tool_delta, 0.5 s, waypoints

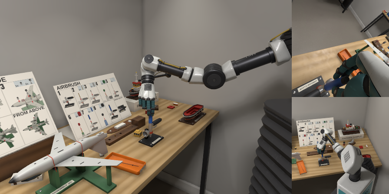R 23 382 939, 0 100 -1, -3 -1 -100, 12, tips 15 32 124, 24 58 126, 6 59 125, -10 40 66, -21 39 60. Base. Camera 538, 0 31 95, 100 0 0

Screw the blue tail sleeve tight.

R499499500501500524488t501511496i499493498m500496498r500500495l501501495 B500500500
